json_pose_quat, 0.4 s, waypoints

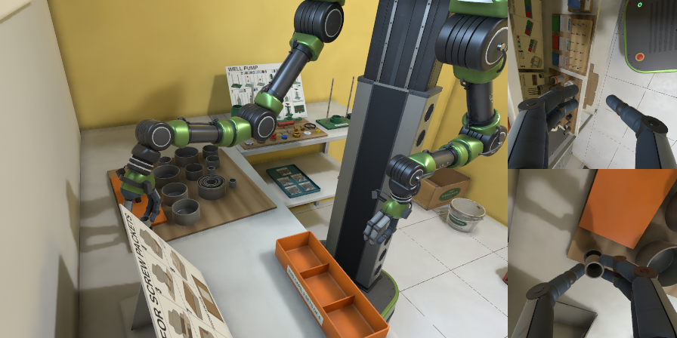R 737 -247 878, 0 0 -100, -98 -20 0, 19, tips 0 -18 145, 12 18 146, -12 18 146. L 218 184 779, 44 -12 -89, -86 22 -46, 40, tips 0 29 145, 12 -28 147, -12 -28 147. Base. Camera 1026 439 1450, -62 -60 -51, -71 70 4
{"right": {"position": [0.737, -0.247, 0.878], "rotation": [0.000, 0.776, -0.631, 0.000], "gripper": 0.019, "thumb": [0.000, -0.018, 0.145], "index": [0.012, 0.018, 0.146], "middle": [-0.012, 0.018, 0.146]}, "left": {"position": [0.218, 0.184, 0.779], "rotation": [0.143, -0.595, 0.769, -0.185], "gripper": 0.040, "thumb": [0.000, 0.029, 0.145], "index": [0.012, -0.028, 0.147], "middle": [-0.012, -0.028, 0.147]}, "base": [0.000, 0.000, 0.000]}

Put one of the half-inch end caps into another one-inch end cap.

{"right": {"position": [0.737, -0.248, 0.860], "gripper": 0.004, "thumb": [0.000, -0.007, 0.141], "index": [0.012, 0.009, 0.143], "middle": [-0.012, 0.009, 0.143]}, "left": {"position": [0.218, 0.183, 0.779], "rotation": [0.143, -0.595, 0.769, -0.186], "gripper": 0.039}}
